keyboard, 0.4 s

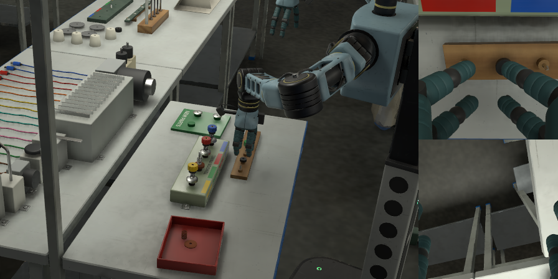R 304 696 2149, 0 100 0, -48 0 -88, 112, tips 19 -66 131, 19 66 131, -19 66 131, -19 -66 131. L 155 908 1645, 0 100 0, 23 0 97, 22, tips 18 19 131, 19 -19 131, -19 -17 130, -19 17 131. Base. Camera 981, 3 47 88, 100 -6 0

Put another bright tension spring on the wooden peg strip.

L> a71 r39 s54 x1
